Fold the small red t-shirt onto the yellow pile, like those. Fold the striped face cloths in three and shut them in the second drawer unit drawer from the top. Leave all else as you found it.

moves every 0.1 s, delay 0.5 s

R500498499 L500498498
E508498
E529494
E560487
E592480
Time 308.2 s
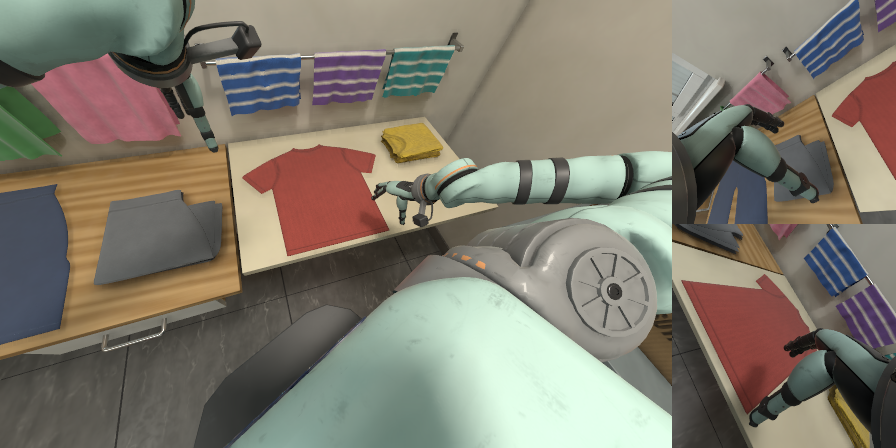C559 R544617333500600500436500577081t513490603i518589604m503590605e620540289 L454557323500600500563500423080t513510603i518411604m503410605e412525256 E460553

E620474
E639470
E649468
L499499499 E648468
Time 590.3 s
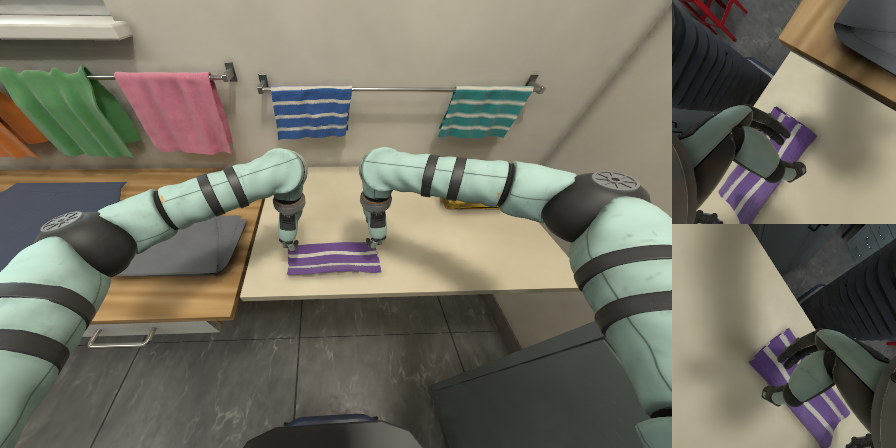C548 R525611343489581558514559421037t513515604i517564605m503565606e584549297 L475611340505581559508441580037t513485604i518436605m504436605e419562291 E497534

hold
hold
L500498500
L500499500
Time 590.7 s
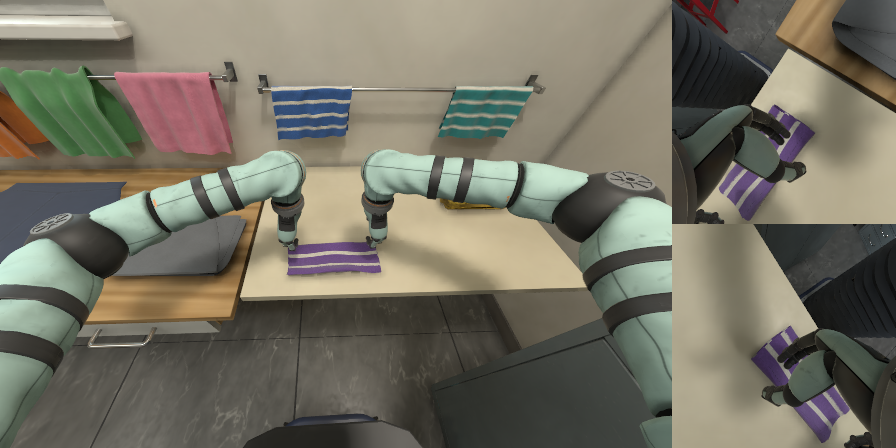C548 R525610343488578561513562423037t513515604i517564605m503565606e585548297 L475610340506579561507439579037t513485604i518436605m504436605e418562291 E497534

L500499500
hold
hold
hold
R499496501504500500500t500499500i500501500m500501500 L499496501504500500500t500502500i500499500m500499500
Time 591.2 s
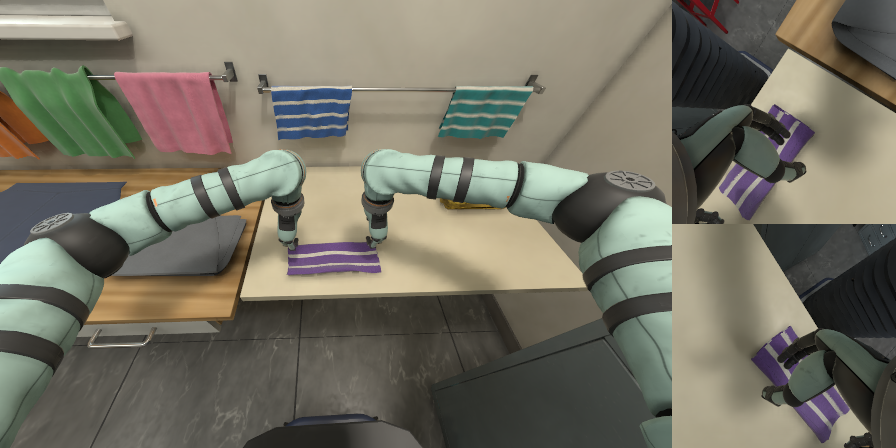C548 R525610343488579561513562423037t513515604i517564605m503565606e585548297 L475610341506579561507439579037t513485604i518436605m504436605e419562291 E497534

R498494503508500501500 L498494503508500499500
R498492506512500502500e504498498 L497492505512500499500
R497491508515500502500t500499500 L496491508515500499500
R496490509516500503500 L496490509517500498500
R496490509516500503500 L496490509517500498500
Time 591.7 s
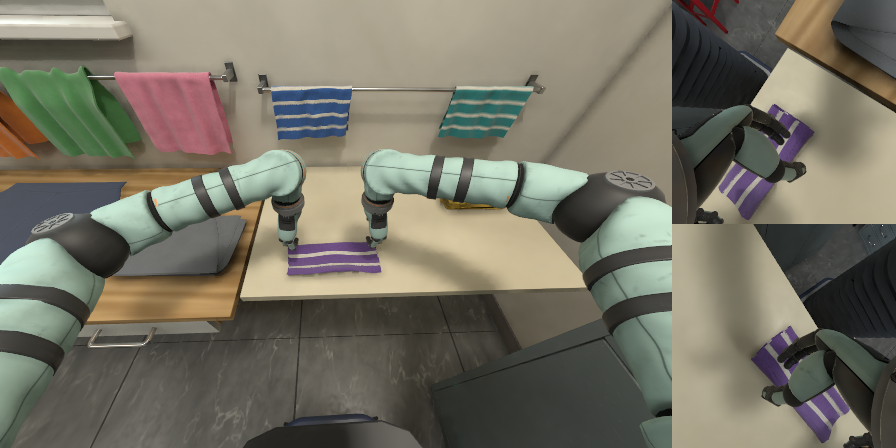C548 R525610343488578561513562423037t513515604i517564605m503565606e585548297 L475610341506578562507438578037t513485604i518435605m504436605e418562291 E497534

R496490510516500503500 L497491510517500499500
R496492511517499503500 L497492510517500499500
R496493511517500503500 L496492510517500498500
R496492510516500503500 L497492511517500498500
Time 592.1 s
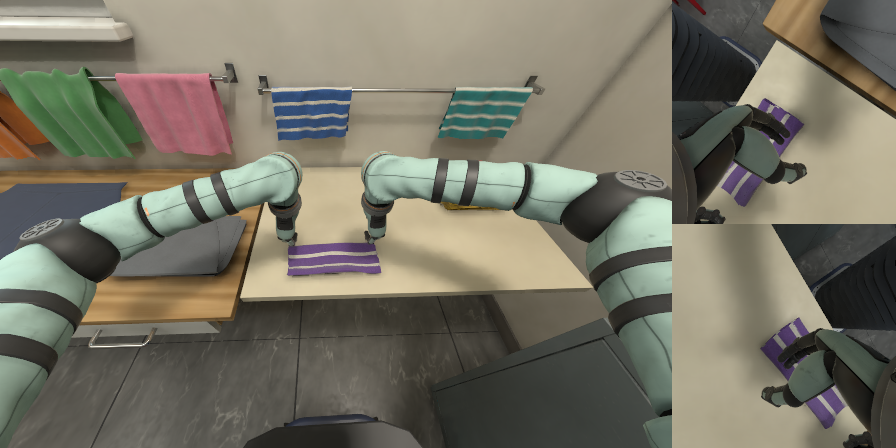C548 R524607347487564575512576437039t513514604i517565605m503565606e588548296 L474607345507565576506424565039t513487604i518435605m504435605e413564289 E497534

R496493511516500503500 L497493511517500499500
R496494512517500503500 L496494511517500499500
R495494512517500503500 L496494512517500499500
R495495512517500503500 L496495512517500499500
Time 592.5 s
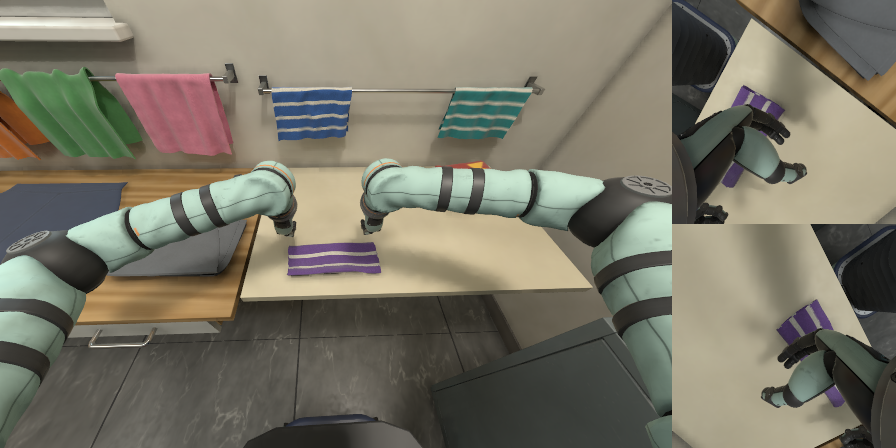C548 R522603353484543589508590458039t513513604i517565605m503566606e589550295 L473603350508543590504410543039t513487604i518435605m504435605e409567286 E497534

R496495513517500503500 L496495513517499498500
R496495513517500503500 L497495513517499498500
R495495513517500503500 L497496513517499499500
R495495514517500503500 L496496514517499499500
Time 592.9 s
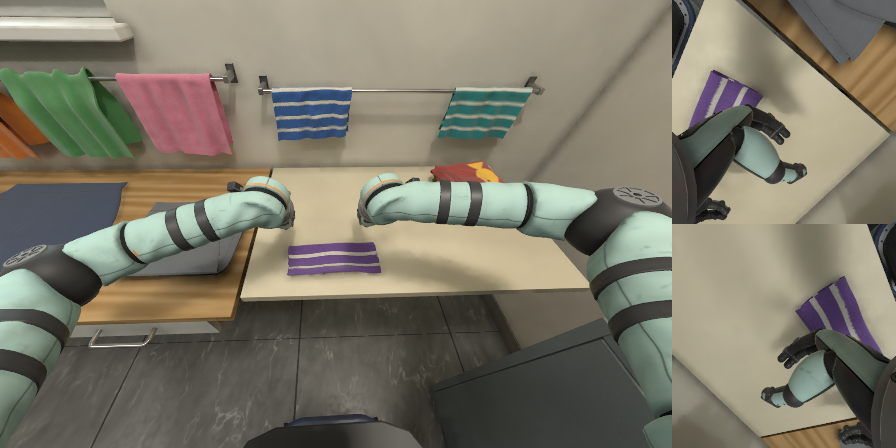C548 R520600359483519597504598481039t513513604i517565605m503566606e590555295 L471600356509519598502402519039t513487604i518435605m504435605e407572283 E497534

R496496515517500503500 L496496515517499499500
R496497515516500503500 L497496515517499499500
R495497515516500503500 L497497515517499499500
R495497516517500503500 L497498516517499499500
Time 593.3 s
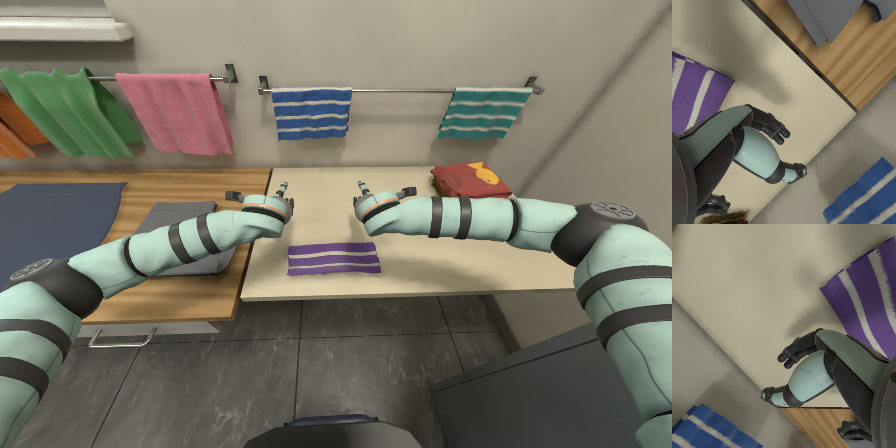C548 R518597365482494598499600506040t513513604i517565605m503566606e588561294 L470597363508493599500400493039t513487604i518435605m504435605e407577281 E497534

R495497516517500503500 L496497516517499499500
R496499515516500503500 L496498515516499499500
R496499513513500503500 L497499513513499499500
R497499509510500502500 L498499509509499499500
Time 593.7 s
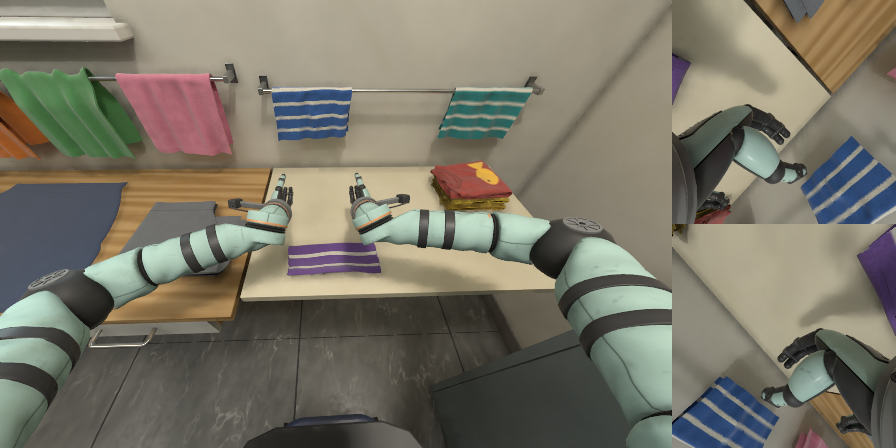C548 R516595372483469594495595530039t513513604i517565605m503566606e585569294 L468595370506468595498405468039t513487604i518435605m504435605e409582280 E497534

L499498504505500500500
R501498500
hold
hold
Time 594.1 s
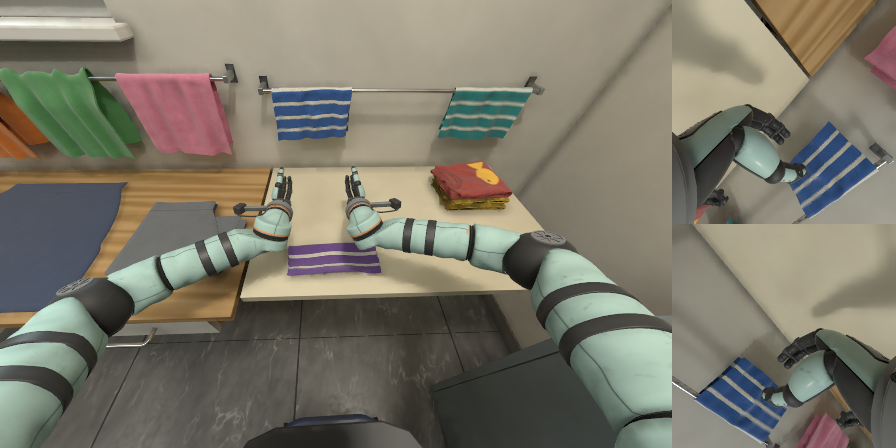C548 R514594379485447583491585553039t513513604i517565605m503566606e578576294 L467594377504446584498416446039t513487604i518435605m504435605e414586280 E497534

R500499499 B501500500
B508501500
B519503500
B532504500
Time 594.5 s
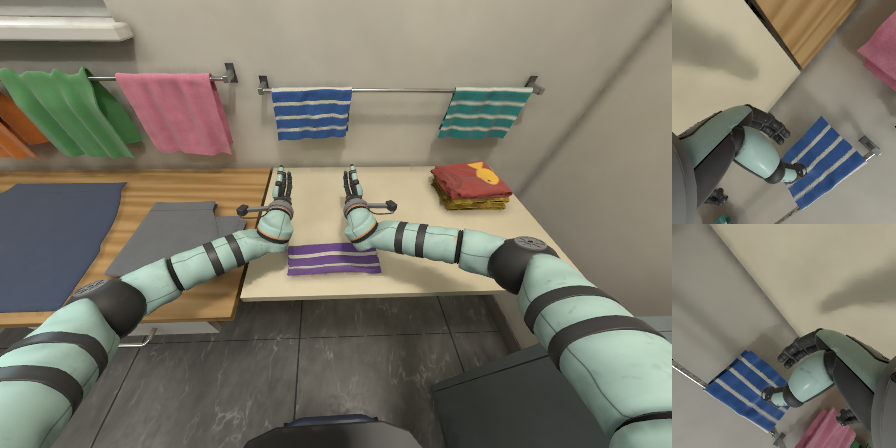C548 R513594381486441580490581558039t513513604i517565605m503566606e576577294 L466594379504441581498419441039t513487604i518435605m504435605e415587280 E497534

B542505500
B548506500
B549506501
B546506501
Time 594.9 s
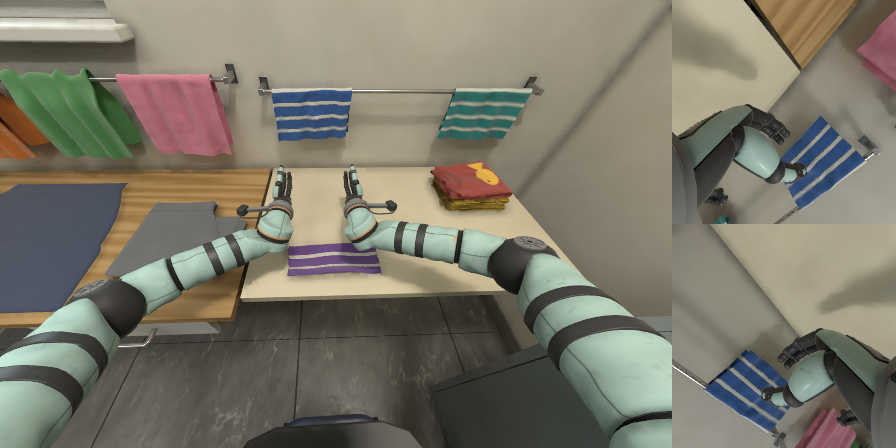C548 R513593382486441579490581558039t513513604i517565605m503566606e575577297 L466593380504441580498420441039t513487604i518435605m504435605e415587283 E497534

B540505500
B529504500
B516502500
hold
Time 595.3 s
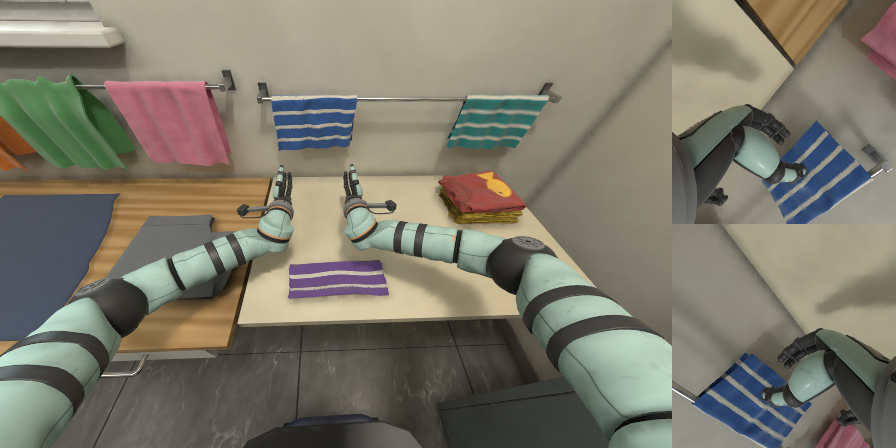C548 R513594381486442580490581557039t513513604i517565605m503566606e576577296 L466594379504441581498419441039t513487604i518435605m504435605e415587282 E497534

hold
hold
hold
hold
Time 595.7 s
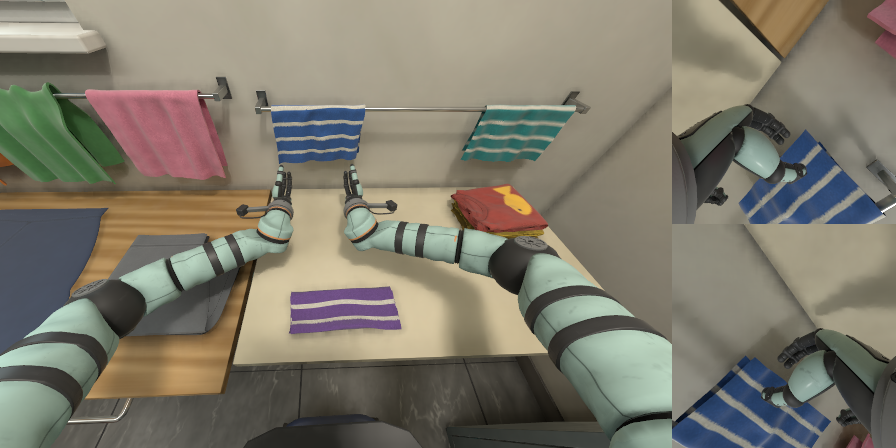C549 R513594380486442580490581557039t513513604i517565605m503566606e577576292 L466594378504441581497419442039t513487604i518435605m504435605e415586279 E497534

hold
hold
hold
R500498500 L500498500
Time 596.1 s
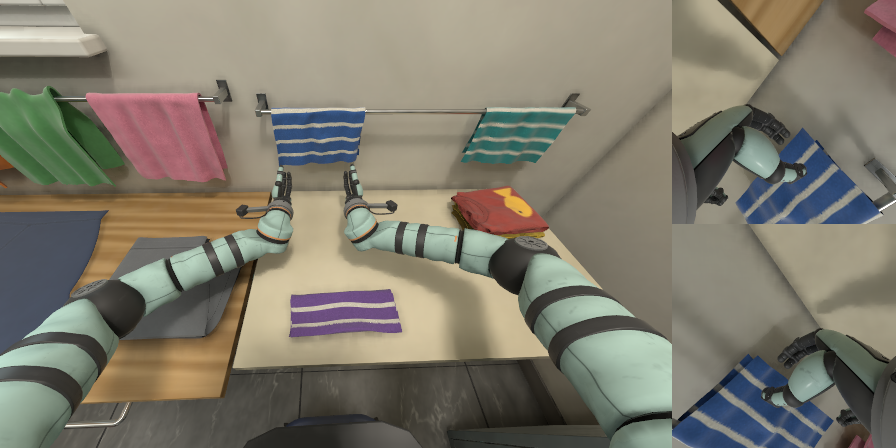C548 R513594381486441580490581558039t513513604i517565605m503566606e576577295 L466593379504441581498419441039t513487604i518435605m504435605e415587281 E497534

R500499503 L500500503
R500499505 L500500505
R500498506 L500500506
R500497507 L501500507
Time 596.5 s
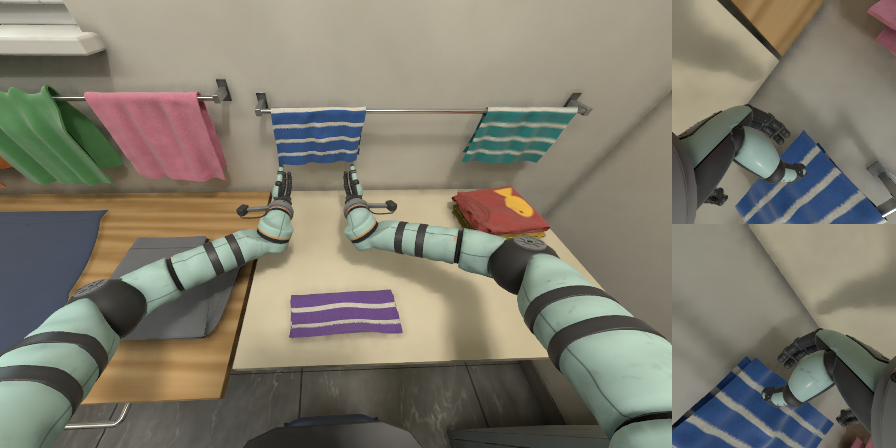C548 R513594381486441580490581558039t513513604i517565605m503566606e576577294 L466594379504441581498419441039t513487604i518435605m504435605e415587280 E497534

R500498507 L500500507
R500498506 L500499507
R500498506 L500499507
R500497507 L500499506
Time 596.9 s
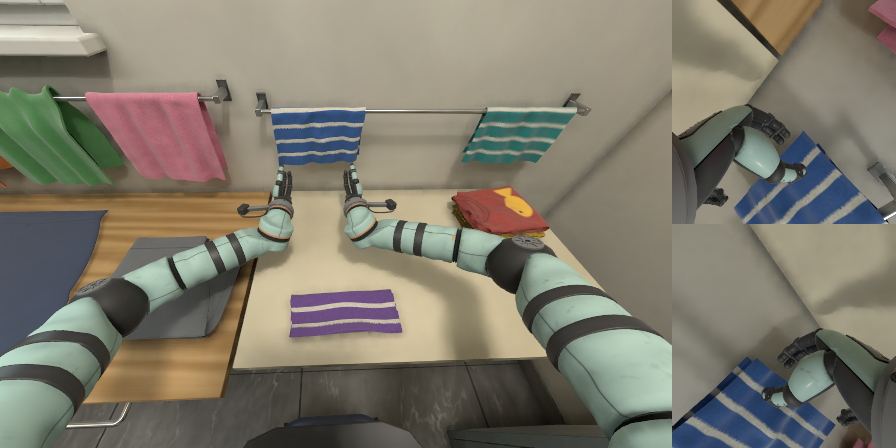C548 R513594383486441580490581558039t513513604i517565605m503566606e575576294 L466594381504441581498419441039t513487604i518435605m504435605e417586281 E497534

R500497507 L500499506
R500497506 L500499507
R500496506 L501498507
R500494503500499500500 L501495504
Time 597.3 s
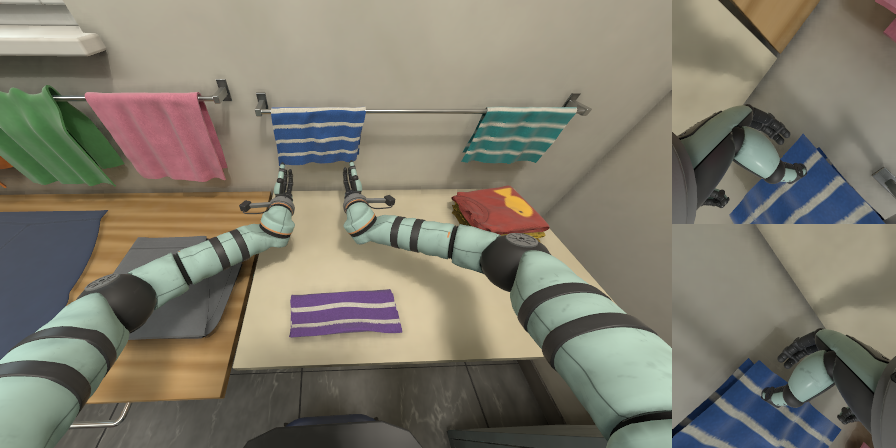C548 R513594387486441580490581558039t513513604i517565605m503566606e572576295 L466595385504441581498419441039t513487604i518435605m504435605e420585283 E497534

R500491500 L500492500
R501490498 L500490499
R500490498 L500490499
R500490499 L500490498
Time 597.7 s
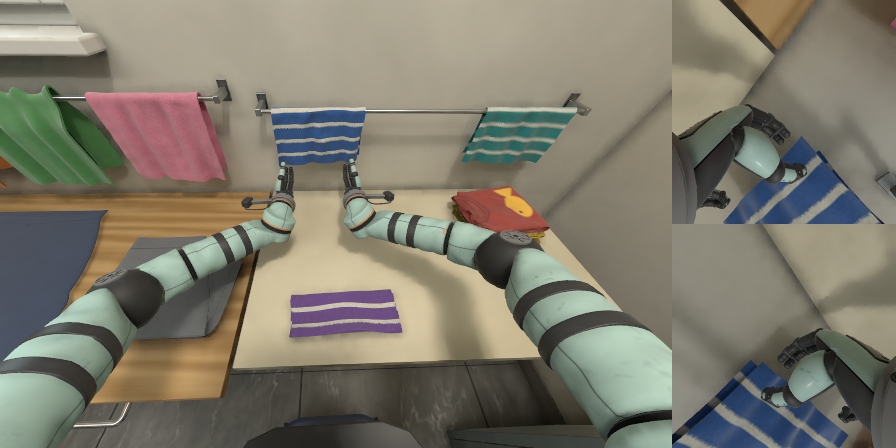C548 R513593390486441580490581558039t513513604i517565605m503566606e570575296 L466595388504441581498419441039t513487604i518435605m504435605e423584284 E497534

R501491498 L500490498
R501493495 L500493495
R501495492 L500495492
R500496490 L500496491
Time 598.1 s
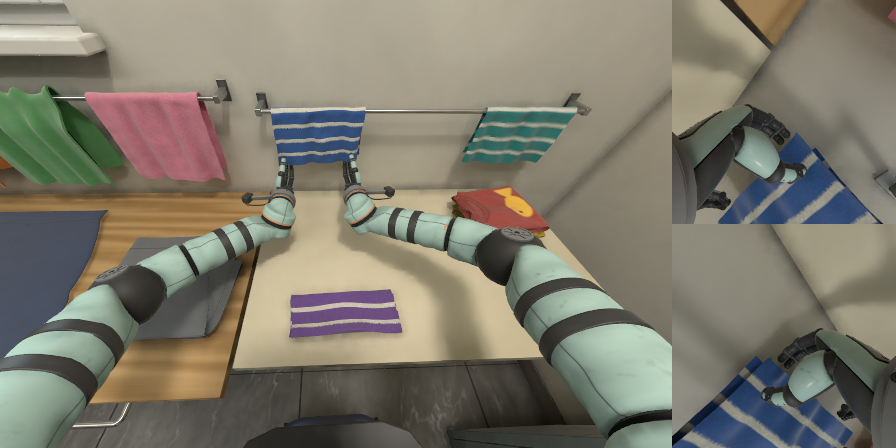C548 R513591391485441580489581558039t513513604i517565605m503566606e571573296 L466593389504441581498419441039t513487604i518435605m504435605e422583285 E497534

R501496491 L500496491
R501496493 L500496493
R500497494 L501497495
hold
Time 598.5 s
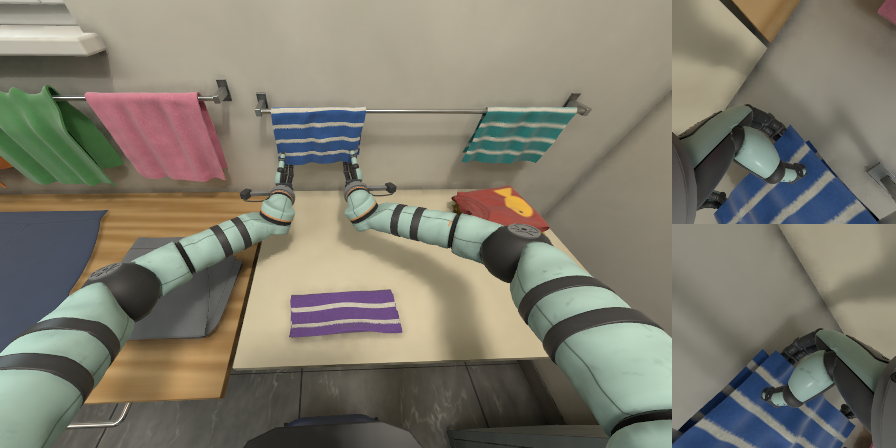C548 R513588390485441580489581558039t513513604i517565605m503566606e573572296 L466590388504441581498419441039t513487604i518435605m504435605e420583284 E497534

L500498498
hold
hold
hold
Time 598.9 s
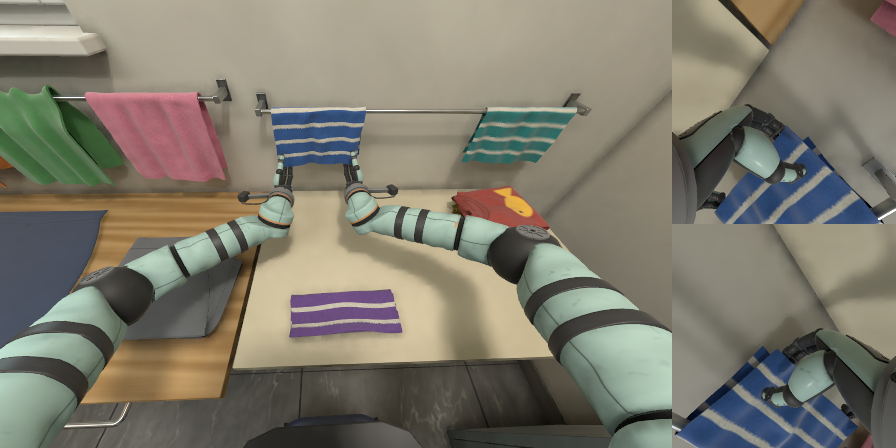C548 R513587387485441580489581558039t513513604i517565605m503566606e575572296 L466589385504441581498419441039t513487604i518435605m504435605e418583283 E497534

Rt500502500i500498500m500498500 Lt500498500i500501500m500502500
Rt500505500i500495500m500494500 Lt500495500i500505500m500505500
Rt500505500i500495500 Lm500505500
Rt500505500i500495500m500494500 Lt500495500i500504500m500505500
Rt500504500i500495500m500494500 Lt500496500i500504500m500505500
Rt500504500i500495500m500494500 Lt500496500i500504500m500506500
Rt500504500i500495500m500494500 Lt500496500i500504500m500506500
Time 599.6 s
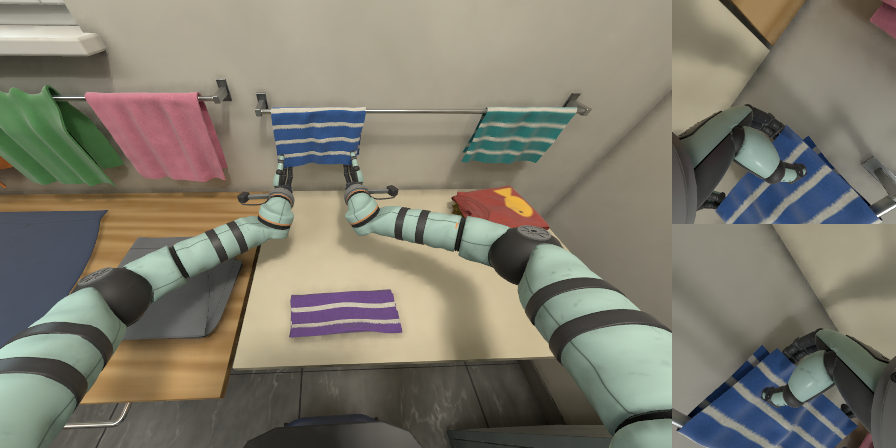C548 R513587386485441580489581558038t513514604i517564605m503564606e575572296 L466589385504441581498419441038t513486604i518435605m504436605e418583283 E497534

Rt500504500i500495500m500494500 Lt500496500i500504500m500506500
Rt500504500i500495500m500494500 Lt500496500i500504500m500506499
Rt500504500i500494500m500494500 Lt500496500i500504500m500506499
Rt500505500i500494500m500494500 Lt500496500i500504500m500505500
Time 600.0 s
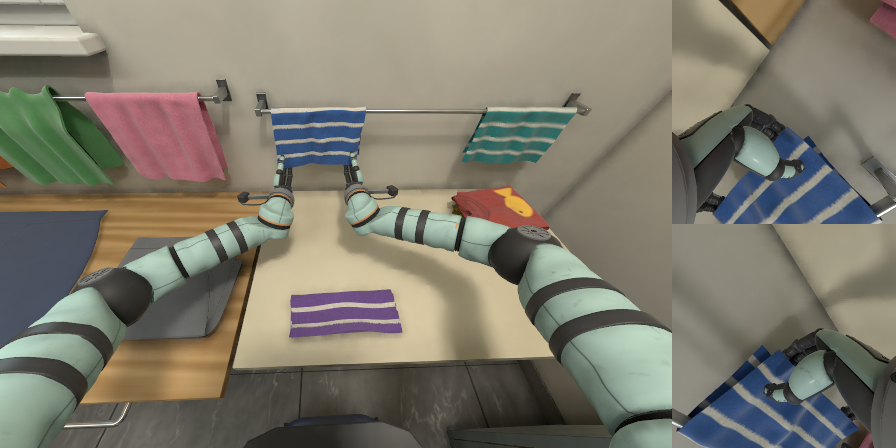C548 R513587386485441580489581558025t513520604i517557605m503557606e575572296 L466589385504441581498419441026t513481604i518441605m504442606e418583283 E497534

Rt500505500i500494500m500494500 Lt500496500i500504500m500504500
Rt500505500i500494500m500494499 Lt500496500i500504500m500504500
Rt500505500i500494499m500494499 Lt500495500i500504500m500505500
Rt500505500i500493498m500495499 Lt500495500i500504500m500505500
